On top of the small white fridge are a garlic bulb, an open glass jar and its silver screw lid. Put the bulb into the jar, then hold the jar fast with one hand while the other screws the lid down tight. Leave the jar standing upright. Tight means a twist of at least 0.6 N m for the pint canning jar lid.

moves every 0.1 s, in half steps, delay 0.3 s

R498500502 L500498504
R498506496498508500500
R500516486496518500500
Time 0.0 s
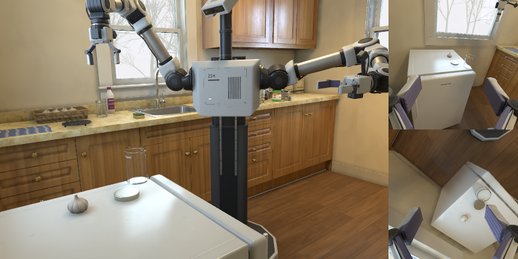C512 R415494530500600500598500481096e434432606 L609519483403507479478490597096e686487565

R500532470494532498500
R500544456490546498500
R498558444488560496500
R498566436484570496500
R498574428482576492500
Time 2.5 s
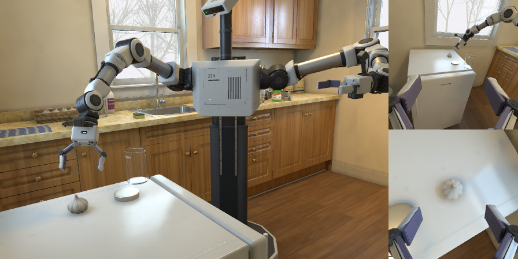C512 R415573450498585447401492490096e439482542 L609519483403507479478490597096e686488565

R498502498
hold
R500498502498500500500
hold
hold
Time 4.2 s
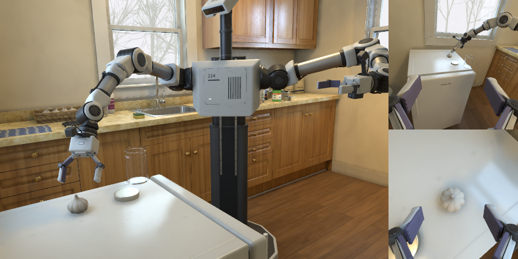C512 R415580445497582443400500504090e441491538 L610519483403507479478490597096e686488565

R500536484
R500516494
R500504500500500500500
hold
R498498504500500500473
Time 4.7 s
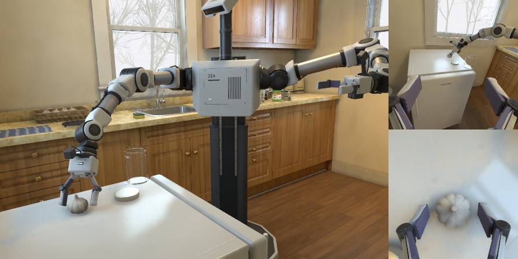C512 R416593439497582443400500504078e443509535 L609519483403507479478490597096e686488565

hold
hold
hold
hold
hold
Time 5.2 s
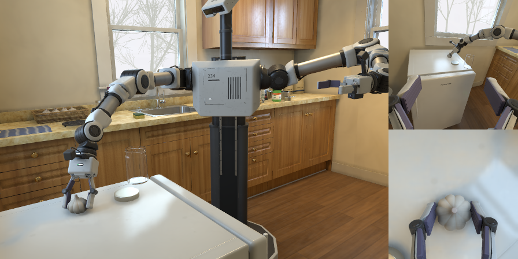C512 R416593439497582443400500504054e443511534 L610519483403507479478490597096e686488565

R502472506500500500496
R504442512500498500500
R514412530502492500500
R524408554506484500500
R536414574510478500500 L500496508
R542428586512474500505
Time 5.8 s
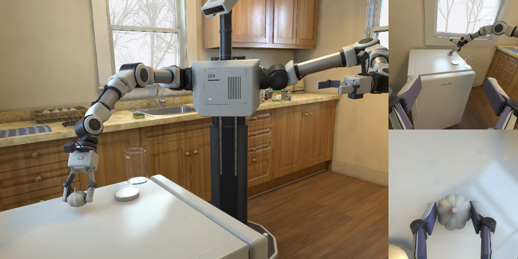C512 R417584441498582443400499502055e442499536 L609519483403507479478490597096e686488565

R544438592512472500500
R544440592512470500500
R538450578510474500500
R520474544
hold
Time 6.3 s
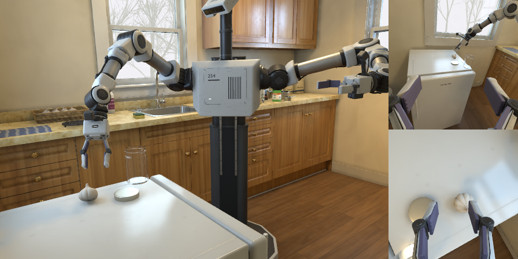C512 R426567459507586449401498483050e441474545 L609519483403507479478490597096e686488565

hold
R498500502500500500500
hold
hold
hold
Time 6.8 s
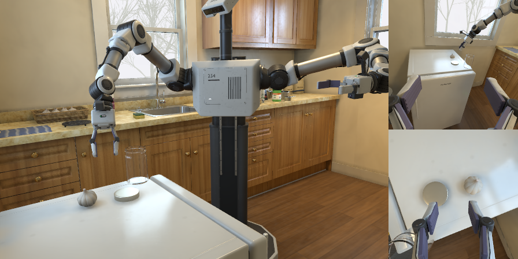C512 R430563466511587453403499475050e440464551 L609519483403507479478490597096e686487565

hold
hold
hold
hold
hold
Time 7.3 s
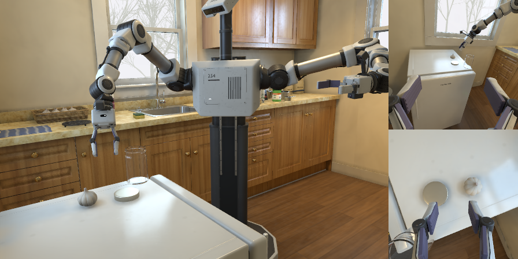C512 R430563467511587453403499475050e440464551 L609519483403507479478490597096e686487565

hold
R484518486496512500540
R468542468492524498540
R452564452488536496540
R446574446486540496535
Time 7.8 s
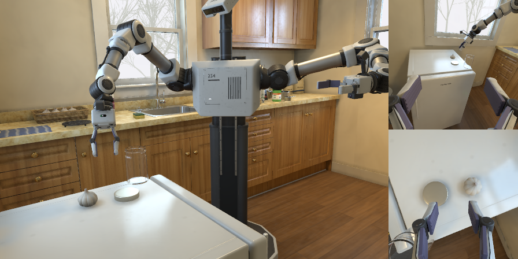C512 R430563466511587452403499476050e440464551 L609519483403507479478490597096e686487565

R460578456488532498500
R478580466492518500491
R492572474
R496566478498502500485
R498552480
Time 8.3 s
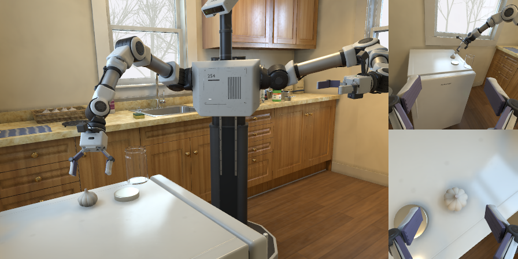C512 R420580454499583444400500503096e439480542 L609519483403507479478490597096e686487565

R498538484498500500472
R498520492
hold
hold
hold
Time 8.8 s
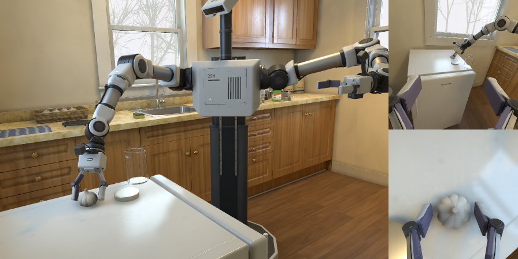C512 R419593449498582443400500504057e441497537 L609519483403507479478490597096e686488565

R500502504500500500496
hold
hold
R500478504
R502452508
R508422522502494500500
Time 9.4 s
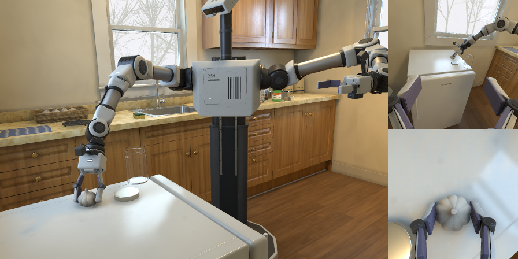C512 R419594448498582443400500504053e441498536 L609519483403507479478490597096e686488565

R518412540506486500500
R528416556508480500500
R536426568510476502500
R540434576512472502500
R540436578512470500500
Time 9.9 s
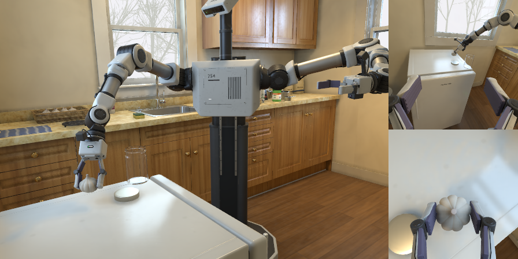C512 R421581452500583444400500500053e441485540 L609519483403507479478490597096e686488565

R542438580512468500500
R542442582512468500500
R544450584514468502500
R546458588514468502500
R544472584512468504500
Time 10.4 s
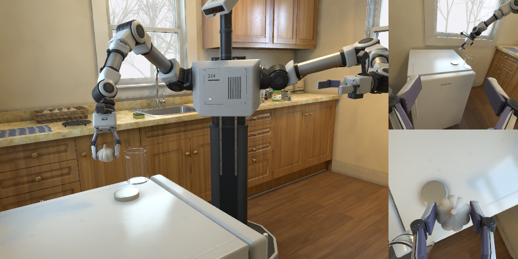C512 R431564470510587452403499477053e439462553 L609519483403507479478490597096e686487565

R540482578512470504500
R530492560510476502500
R520498542508484500500
R508500522504492500500
hold
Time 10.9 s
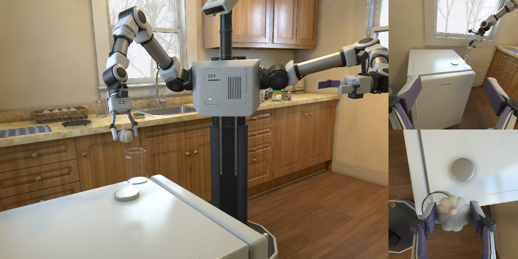C512 R442555490518592464412499452053e440449565 L610519483403507479478490597096e686487565

hold
hold
R512510494
R522522486
R518532486
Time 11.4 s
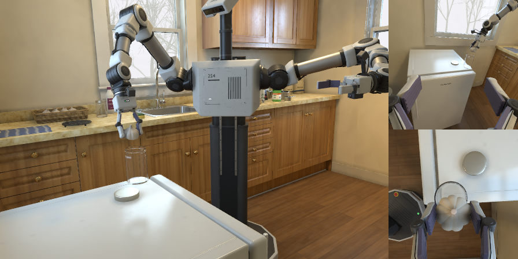C512 R444554495520593469416500446053e440447567 L609519483403507479478490597096e686487565

R508532492
R500528500
R498522504498500500540
R498512504500500500540
R500504504500500500540
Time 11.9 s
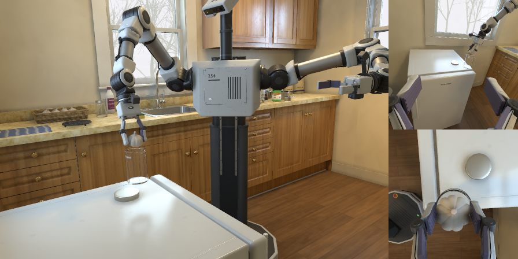C512 R448561492520593469416500446053e444450561 L610519483403507479478490597096e686487565

R500498502500500500526
R498498502
hold
hold
hold
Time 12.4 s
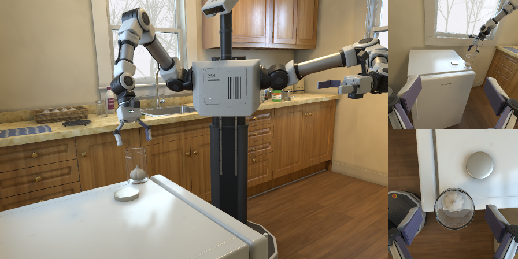C512 R448563492520593469416500446096e444452559 L610519483403507479478490597096e686488565

hold
hold
hold
hold
hold
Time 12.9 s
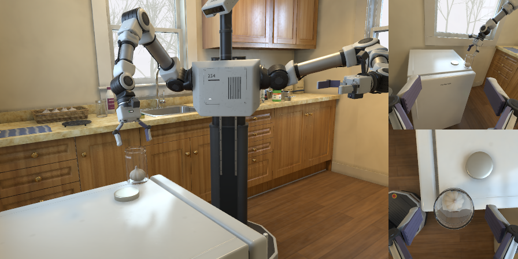C512 R448563492520593469416500446096e443452559 L610519483403507479478490597096e686487565

hold
R498482484
R494464464
R488456438498500498500
R484468422496498496500
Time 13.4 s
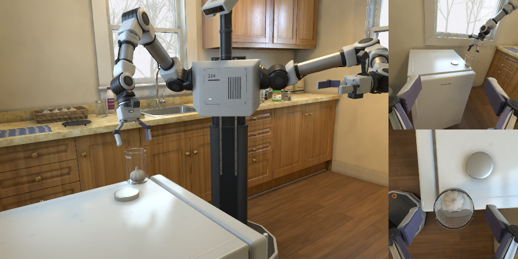C512 R448563492520593469416500446096e443452559 L609519483403507479478490597096e686487565

R482502418494498496500
R484542422494498496500
R488574438494498496500
R492588452494498498500
R496584468494498498500
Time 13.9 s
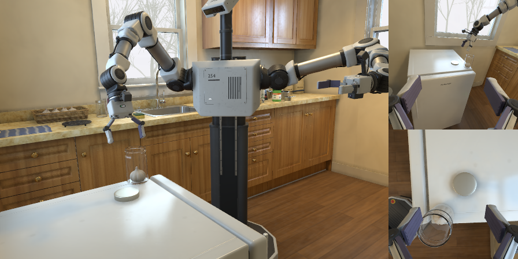C512 R445558474522592467417501445096e447456553 L610519483403507479478490597096e686487565

R498574480494498498500
R498556488
R496538494
hold
R498504502
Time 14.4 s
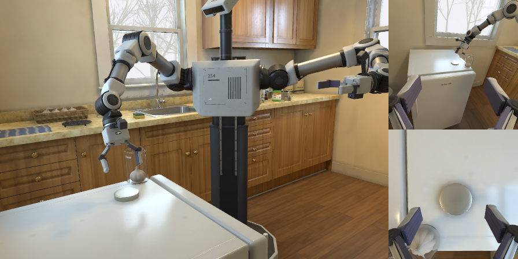C512 R444578464525590465418501443096e446476541 L609519483403507479478490597096e686488565

hold
hold
hold
R504522494
R508546486
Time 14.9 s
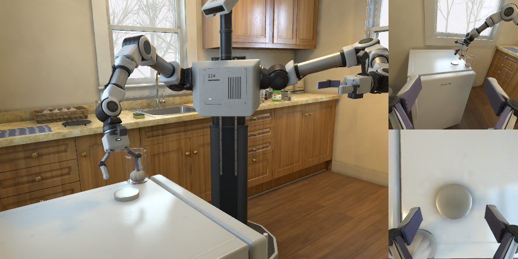C512 R444581463525590464418500443096e446480539 L609519483403507479478490597096e686488565

R510558486
R506552490
R504540498498500500500
R500528502
R498514504
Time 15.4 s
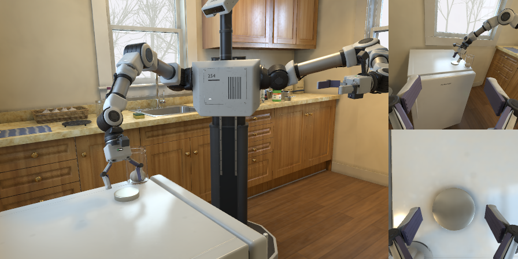C512 R445590460525590465418501443096e448487536 L610519483403507479478490597096e686488565

hold
hold
R500498502500500500460
R500498502500500500460
R500498502500500500460
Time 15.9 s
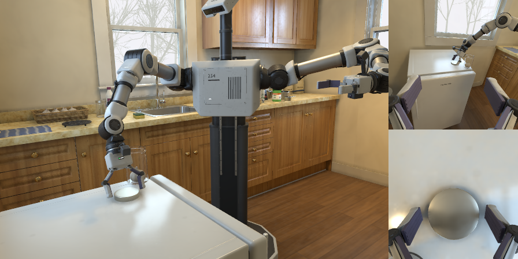C512 R446595460525590464418500443096e448492535 L609519483403507479478490597096e686488565

R498498502500500500460
R498498502500500500490
R498500502500500500490
R500498504498500500490
hold
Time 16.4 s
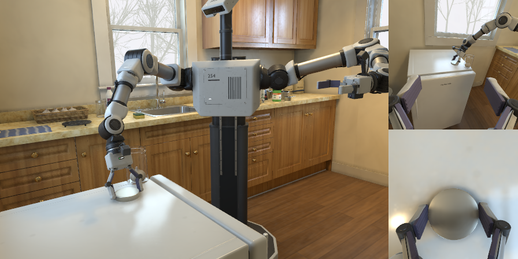C512 R446595460525590465418500443078e448492535 L609519483403507479478490597096e686488565

hold
R498500502
hold
hold
R498472502500500500500
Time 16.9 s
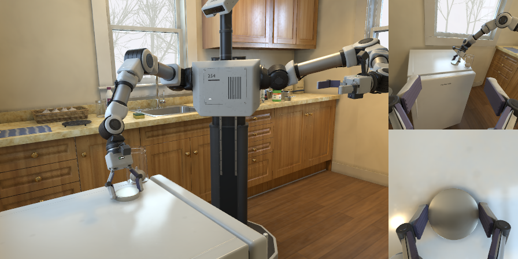C512 R446595460525590464418500443078e448492535 L609519483403507479478490597096e686488565

R498444504
R500414508
R504402516
R508394526500498500500
R510396538502496500500
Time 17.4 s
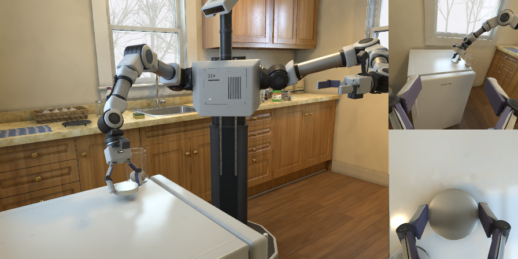C512 R446588460525590464418500443078e448488536 L609519483403507479478490597096e686488565

R516406552502494498500
R520416564502494498500
R522444572502492498500
R524470572502492500500
R520490558
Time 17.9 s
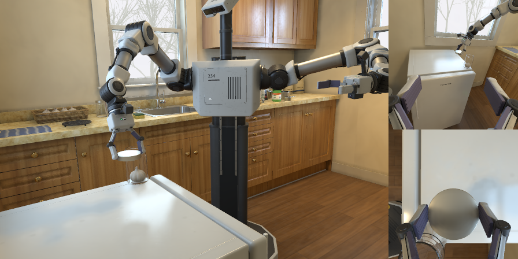C512 R449564468526590464419500441078e449466546 L610519483403507479478490597096e686488565

R512498538502496500500
R504500520
hold
hold
hold
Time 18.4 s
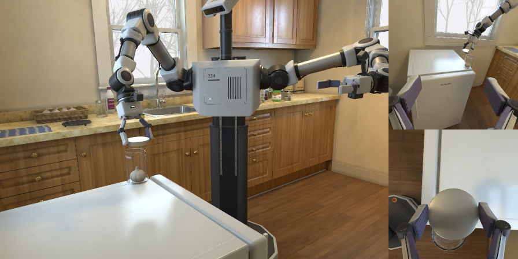C512 R453558482527590466422500437078e449453555 L610519483403507479478490597096e686487565

R490504520
R482510538
R474514548
R476516546
R484522532500500500500
